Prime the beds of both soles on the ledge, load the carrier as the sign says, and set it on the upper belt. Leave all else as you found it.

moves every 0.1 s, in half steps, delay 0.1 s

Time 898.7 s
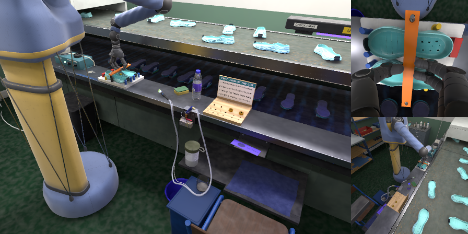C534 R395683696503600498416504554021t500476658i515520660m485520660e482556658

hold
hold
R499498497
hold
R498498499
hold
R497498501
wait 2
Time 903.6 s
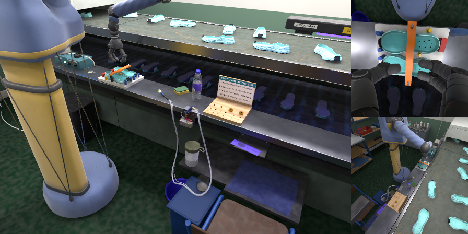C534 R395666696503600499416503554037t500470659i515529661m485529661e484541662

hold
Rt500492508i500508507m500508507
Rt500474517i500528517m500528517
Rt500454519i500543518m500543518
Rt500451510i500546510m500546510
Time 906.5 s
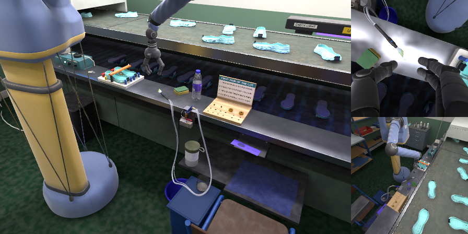C534 R469666641501600500405501531048t500460677i515530678m485531678e520524566

R574508397501490498500t500503499i500496499m500496499
R573510394501490498500t500504500i500499500m500499500
R578510399500490500500t500502500i500499500m500498500
R585510405500490500500t500505499i500498499m500497499e466480391
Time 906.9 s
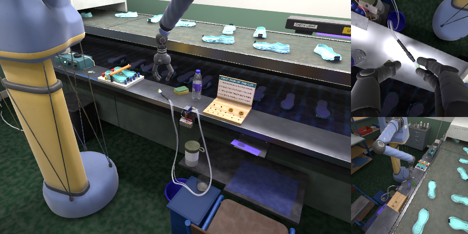C534 R485668620501600500403501523036t500468676i515527678m485527678e516520537

R592510414500490500500t500501500i500499500m500499500e467486405
R597510421501490498500t500503499i500497499m500498499
R603510424501488498500t500499501i500501501m500501501
R606510426500488500500t500500501m500502501
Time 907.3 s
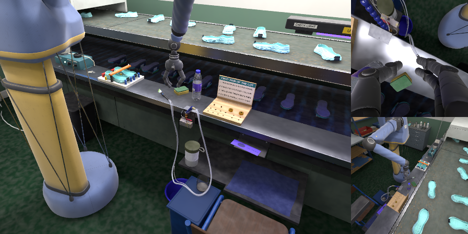C534 R505671601501600500401501516032t500471676i515526677m485525677e509516517

R605508427498490499500e483492464
R607508428499490497500t500501500m500501500e486496472
R606508430501490498500e492496482
R606510430500490500500e498496499
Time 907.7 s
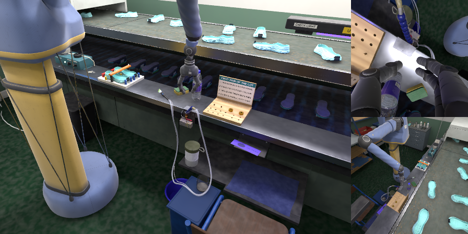C534 R528674585500600500400500507033t500471677i515527678m485527678e505514508

R608510436501490498500e502502508
R613510443499490497500e511506522
R616510449499490497500e518510537
R619512465499490497500e528514558
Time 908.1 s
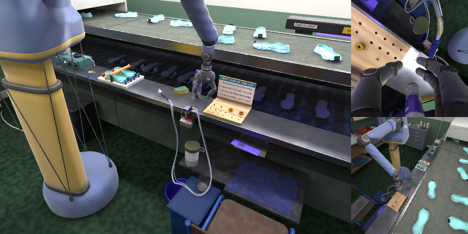C534 R551676571500600500400500500033t500471677i515527678m485527678e505514508

R624512481499490497500e536520581
R621514495498490499500e537526600
R613512502499490497500
R589516503499492497500
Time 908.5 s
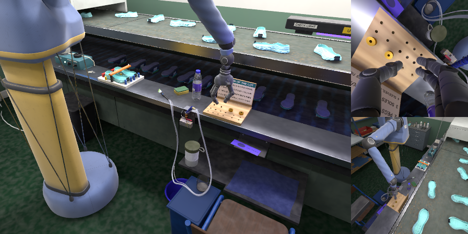C534 R577680565499600500400499492033t500471677i515527678m485527678e511517521

R564522500499494497500
R536524501
R513522500
R500514500
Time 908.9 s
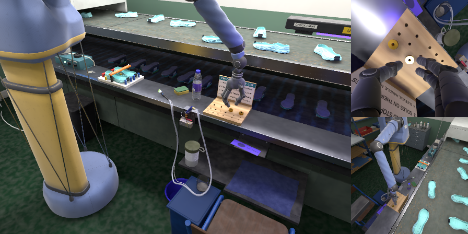C534 R593685565499600500401499488033t500471677i515527678m485527678e515522536

hold
hold
hold
hold
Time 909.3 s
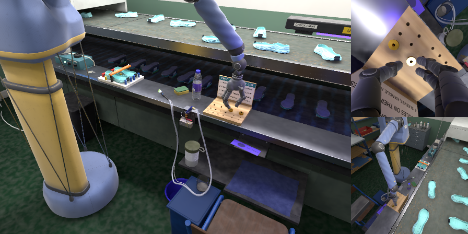C534 R593687566500600500401500488033t500471677i515527678m485527678e516523538

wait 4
R496494498
hold
R496494498
hold
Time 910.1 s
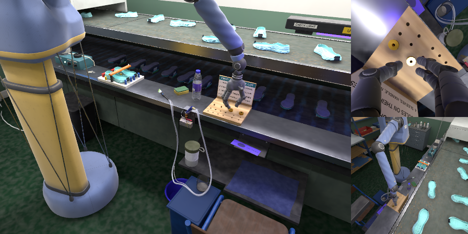C534 R593687566500600500401500488033t500471677i515527678m485527678e516523538

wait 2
R496502500
R494512499
R492522498
R494526499
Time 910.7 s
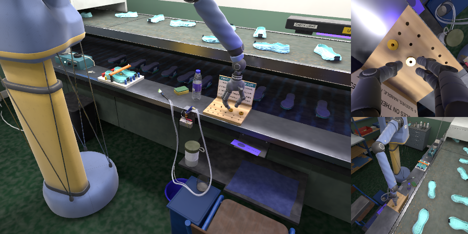C534 R593689566500600500401500488033t500471677i515527678m485527678e516523539

R495520497e506530531
R498510499e502526522
R496502495
hold
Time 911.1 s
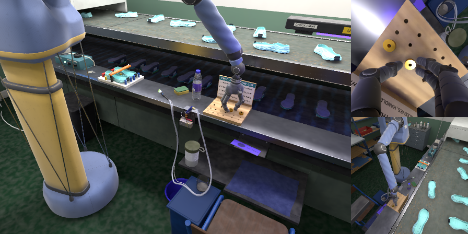C534 R593694565500600500401500488033t500471677i515527678m485527678e516526542

hold
R497496501
hold
hold
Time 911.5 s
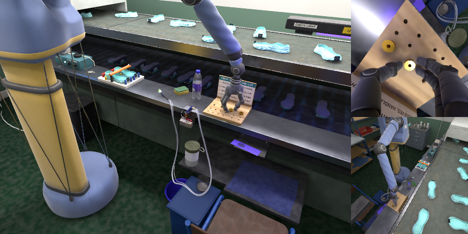C534 R592694566500600500401500488033t500472677i515527678m485527678e516526542

hold
Rt500505500i500495500m500495500
hold
Rt500505500i500495500m500495500
Rt500505500i500495500m500495500
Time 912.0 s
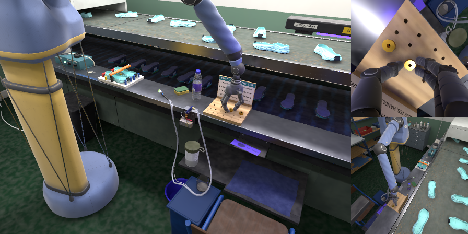C534 R592694566500600500401500488026t500475677i515523678m485524678e516526542

Rt500505500i500495500m500495500
Rt500501500i500499500m500495500
Rt500502499i500498499m500499499
Rt500505498i500496498m500498499
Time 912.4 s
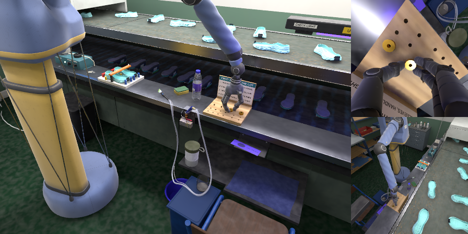C534 R593694566500600500401500488020t500477677i515521679m485519678e516526542

Rt500508497i500494498m500496498
Rt500510497i500493498m500494498
R496488498t500509497
R496476498
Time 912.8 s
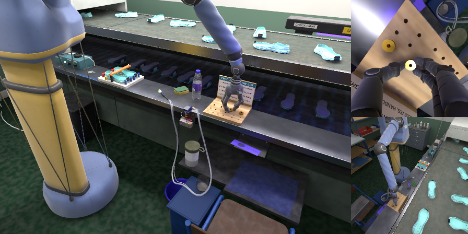C534 R593694566500600500401500488018t500479676i515520678m485519678e516526542

R480462496502492501500i500492498
R452452492502478501500
R417452485500464500500
R387464482500452500500
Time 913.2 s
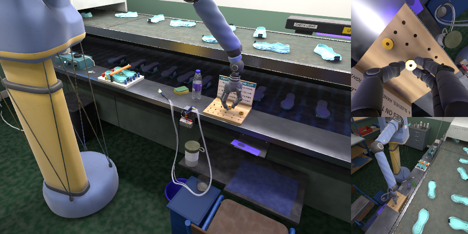C534 R588688565500600500402500481018t500479676i515521679m485519678e515521533

R370476484500444500500
R365484493502442501500
R367486514501440503500
R373486538501440503500e491488479
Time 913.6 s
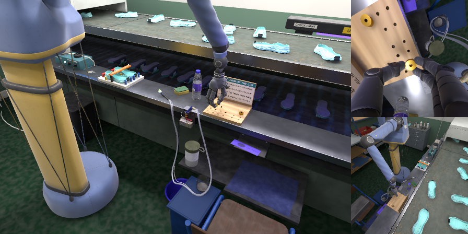C534 R563682563501600500416501445018t500479676i515520679m485519678e508511515

R378488557501442503500e497498494
R380488567501442503500e503504506
R380488569499440502500e508508515
R383486569500442500500
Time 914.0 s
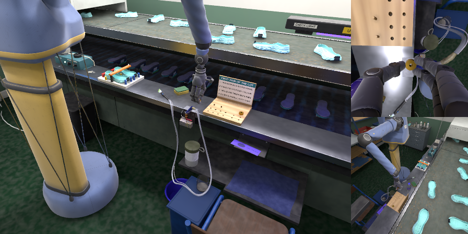C534 R537680573500600500448500415018t500479676i515520679m485519678e507509511

R383488569501442503500
R383486569501442503500
R386486572502442501500
R386488572500442500500
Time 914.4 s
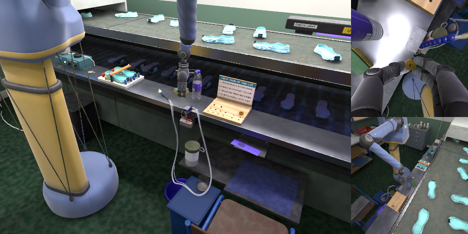C534 R513678588500600500488500401018t500479676i515520679m485519678e509510516

R388486576499442502500
R391486580499442502500
R394488582502442501500
R397488585502442501500
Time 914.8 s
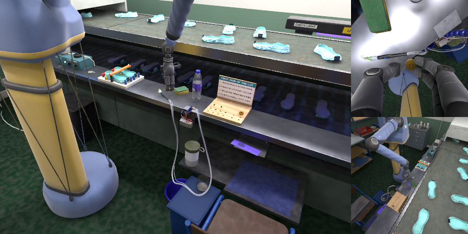C534 R490676605500600499531499405018t500479676i515520679m485519678e513516529

R396486587500440500500
R396486587500440500500
R394488582500442500500e513546614
R392488578500442500500e510540624
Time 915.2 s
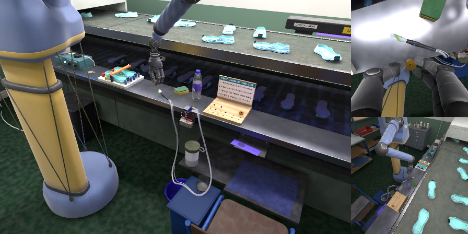C534 R469674624500600500569500427018t500479676i515520679m485519678e518527549

R386486572500442500500
R381488565499442502500t500507498i500491497m500496499
R379488560499442502500
R380488558500442500500e475544643
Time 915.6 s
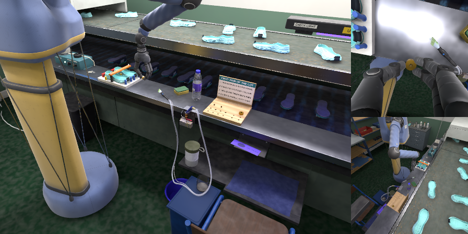C534 R445672640500600500593500463018t500479676i515520679m485519678e518537578

R379490555500442500500e466536650
R381490556500442500500
R384490555500444500500
R382490554500444500500
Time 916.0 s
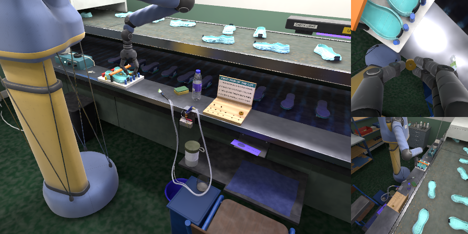C534 R420670653500600500600500505018t500479677i515520679m485519678e511546611

R385490553500446500500e430526637
R391490550500448500500e426516628
R403492545500454500500e429504614
R419498536500462500500e435480603
